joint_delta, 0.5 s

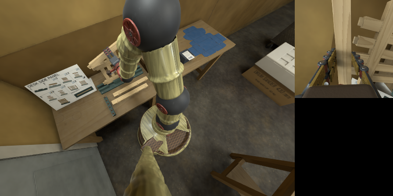R joints -4 9 11 139 11 -61 71, 643 2 424, 99 -9 -14, -16 -25 -96, 39. Torso joints 184. Base. Camera 21 155 951, 30 -25 -92, -63 -77 0

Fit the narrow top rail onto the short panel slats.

R523563532439483389661491 B500500500
